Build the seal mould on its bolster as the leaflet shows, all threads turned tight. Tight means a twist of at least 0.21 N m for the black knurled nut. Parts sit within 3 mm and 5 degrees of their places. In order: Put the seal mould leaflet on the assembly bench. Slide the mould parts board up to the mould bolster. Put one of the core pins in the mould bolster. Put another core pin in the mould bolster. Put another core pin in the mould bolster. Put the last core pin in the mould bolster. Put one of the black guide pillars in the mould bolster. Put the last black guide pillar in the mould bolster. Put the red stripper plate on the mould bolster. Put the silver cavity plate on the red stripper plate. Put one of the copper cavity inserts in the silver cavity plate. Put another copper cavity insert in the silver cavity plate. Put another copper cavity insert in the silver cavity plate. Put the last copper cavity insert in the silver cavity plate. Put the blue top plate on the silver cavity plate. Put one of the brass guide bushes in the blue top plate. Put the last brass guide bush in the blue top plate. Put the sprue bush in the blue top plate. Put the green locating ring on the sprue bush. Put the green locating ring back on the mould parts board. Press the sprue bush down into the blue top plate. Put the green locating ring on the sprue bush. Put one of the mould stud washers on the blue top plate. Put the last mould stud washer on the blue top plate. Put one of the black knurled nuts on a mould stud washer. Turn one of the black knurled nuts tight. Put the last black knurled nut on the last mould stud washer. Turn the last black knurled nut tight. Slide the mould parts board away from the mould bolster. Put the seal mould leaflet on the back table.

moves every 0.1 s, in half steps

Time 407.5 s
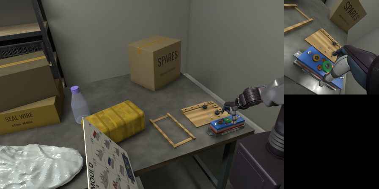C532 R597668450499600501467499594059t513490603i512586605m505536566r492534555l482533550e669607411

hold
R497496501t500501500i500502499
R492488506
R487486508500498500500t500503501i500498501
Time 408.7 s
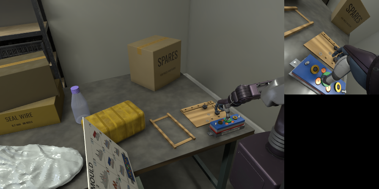C532 R590668456500600501464499593045t513501602i513579604m505536563r492534556l482533551e662606416

R482506515500498500500t500500499i500498497r500500499
R483506513t500503494i500498494r500501500
R481508513500498500500r500500501
R483508513500496500500t500507491i500494491
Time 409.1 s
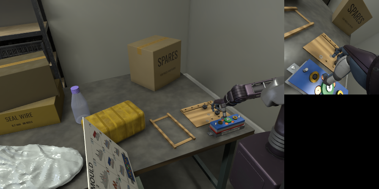C532 R587670459500600500462500593038t513505598i513574599m505536562r492534555l482533550e658607419

R484506511t500504500i500496500r500500499
R486506510t500500498i500498496m500500501r500500499e485500508
R484508509500498500500t500502496i500498496r500501500e485498508
R486508510t500506497i500496498r500500501
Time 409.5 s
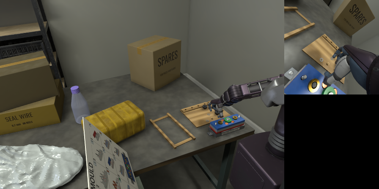C532 R584671462500600500461500592033t513508595i513570595m505536562r492534555l482533550e655607421

R486510510500498500500t499504499i500498500m500500499r500500499
R489510509t500501499i500498499m500500499r500499500
R487508508502496501500t501505499i501498499
R486516510t500501499i500500499r500500499
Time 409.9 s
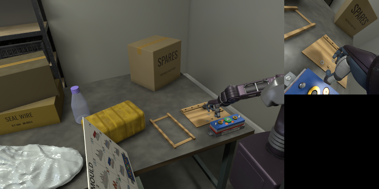C532 R581674464500600500459500591026t513513592i513566592m505536562r492533555l482533550e652608422

R483530513t501502499i501494499m500500501r500501500
R483538513t501503499
R487538508i501494499r500500501
R492526504500500500500i500497500
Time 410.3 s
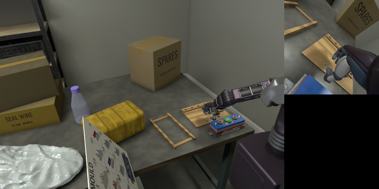C532 R578681467500600500458499591019t514517591i514560591m505536563r492534555l482533550e649613425

R496514499t500502500i500498500
R499506497t500502500
Rt500501499i501497499m500500499
Rt500506498i501492497m500500498r500500498l500501499
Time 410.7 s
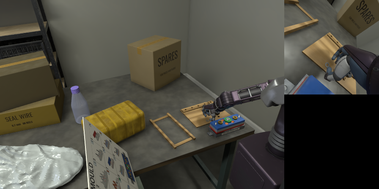C532 R578683467500600500458500591016t514519590i514558591m505536563r492534556l482533550e648614426

Rt500502500i500498500m500500499r500500499l501500500
Rt500500501i499503501m500500501r500500501
Rr500500501l500500501
hold
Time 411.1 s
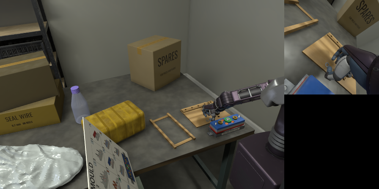C532 R578683467500600500458500591014t514521591i514557591m505536562r492534555l482533550e648614426

hold
R498510499
R498520499
R496520499
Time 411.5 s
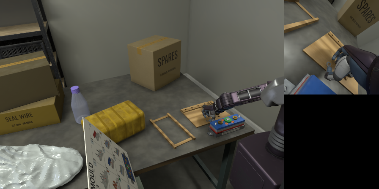C532 R578686467500600500458500591015t514520591i514558591m505536563r492534555l482533550e648616426

R498514499e495504503
R499508497
hold
hold
Rt501505500i501495501
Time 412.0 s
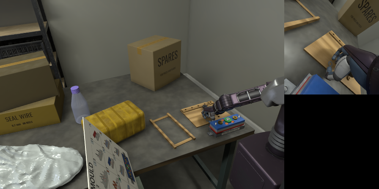C532 R578687467500600500458499591015t514520591i514558591m505536563r492534555l482533550e647616426

hold
hold
Rt500502500i500495500
Ri500495500
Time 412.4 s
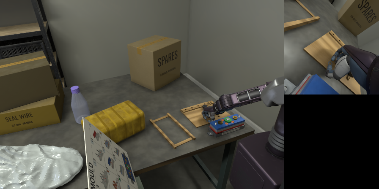C532 R578687467500600500458499591007t515525591i515553592m505536563r492534555l482533550e647616426

Rt500502500i501495500
Rt500503500i501495500
Rt500499500i500499500
R498502499t500501498i500497498m500500499r500500499l500500499
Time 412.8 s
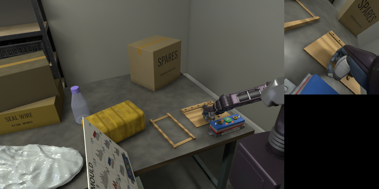C532 R578687467500600500458499591004t515526591i516549592m505536563r492534555l482533550e647616426

Rt500503497i500496497m500500497r500500497l501500498
hold
Rt501505499i501496499m500500497l501500498
Rm500500497r500500498l500500498
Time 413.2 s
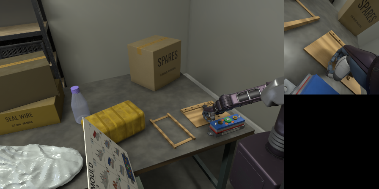C532 R578687467500600500458500591005t515526590i515549591m505536560r492534553l483533548e647616426

Rr500500498l500500498
hold
Rm500500497r500500498l500500498
R498498499
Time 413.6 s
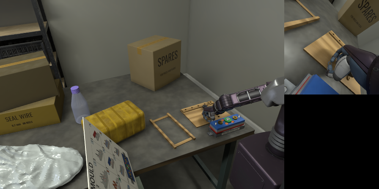C532 R578687467500600500458500591005t515526591i516549592m505537556r492534550l482533545e647616426

R499490497
R501476498
R503462497t500505498i500495498m500501499r500501499l500501499
R517448493
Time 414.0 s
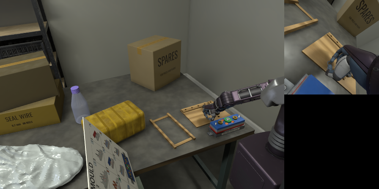C532 R578683467500600500459500591004t515526591i515549592m505537555r492534549l482533545e648614425

R540436488500502500500
R563438481500504500500t500504498r499501499e561466461
R580454476500506500500i501496498m500500501r499501500e573474453
R591468474501508498500l500500501
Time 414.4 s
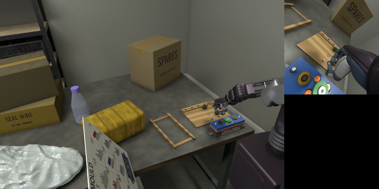C532 R593671463499600501462499592004t515526591i515548592m505537554r491535549l482534544e660608418

R596478473501508498500t500505498i501495498
R591486474498506499500i501495497
R582492477498506499500l500500499
R561502480m500500499r500500499e553532455
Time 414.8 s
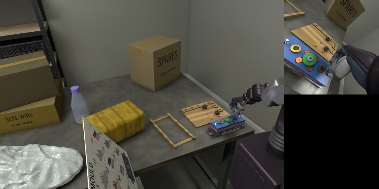C532 R611668458500600501466499594004t515526591i515548592m505537555r491535549l481534544e676610406

R537512489
R516516495
R503510497
hold
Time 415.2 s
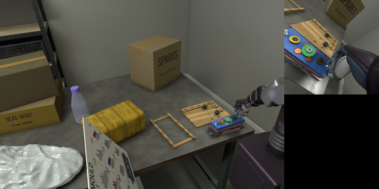C532 R615671457500600500466500594004t515526591i516548592m505537554r491535548l481534544e681614402

hold
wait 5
R502500501499502502500
R504504499
R504506499
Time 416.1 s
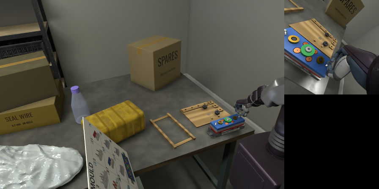C532 R615671457499600500467500594004t515526591i516548592m505537554r491535548l481534544e681615402

R503506499499500502500
R500508500
R498510499
R498514499
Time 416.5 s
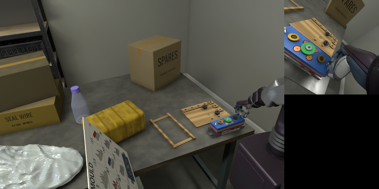C532 R616673457498600500467500594004t514526591i516548592m505537554r491535548l481534544e682616402

R498514499
R498510499
hold
hold
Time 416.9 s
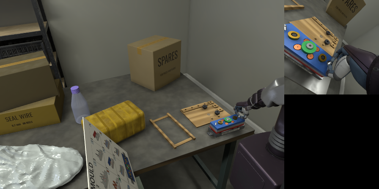C532 R616675457498600500467500594004t514526591i516548592m505537554r491535548l481534544e681616402

hold
Rt501503499i500498499
Rt500501500i500499500
Rt500498500i500502500
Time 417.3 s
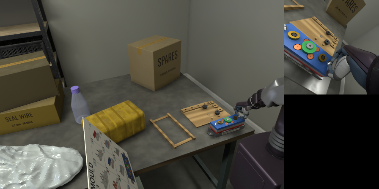C532 R616675457498600500467500594004t514526591i515548592m505537554r491535548l481534544e681616402

Rt500495500i500505500
Rt500493500i499509500m500500502r500500502l500500501
Rt500497500m500499505
Rm500499506r500499505l501499504
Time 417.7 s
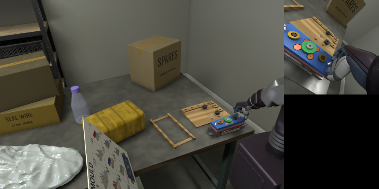C532 R616675458498600500467500594014t514520591i515556592m505537557r491535550l481534545e681616402

Rt500502499m500500505
Rm500500503r500499504
Rm500500502l500500502
Rr500500502
Rm500500501
Rl500500501
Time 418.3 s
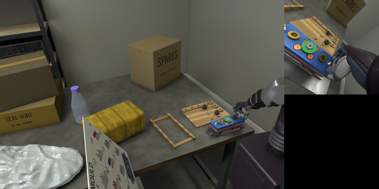C532 R616675458498600500467500594012t514522590i514557592m505536562r491534555l482533549e681616402

R498496499
R493480502
R484466509500498500500t500499500
R461472527501488498500
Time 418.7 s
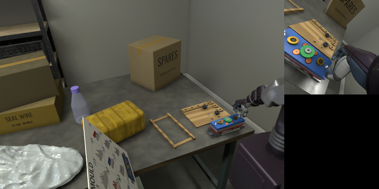C532 R614671458498600500466500594012t514522590i514557592m505536562r491534555l482533550e680615403

R437490544501480498500i500501500
R423508554501476498500
R419518559503474499500t500499500e425490561
R416522561502474501500
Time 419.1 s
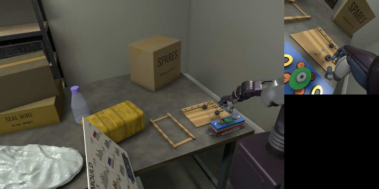C532 R598673471500600500449500586014t514521590i514558592m505536562r491534555l482533550e668612414

R419524559502474501500
R428532550502476501500
R443538538503482499500
R467536523503490499500
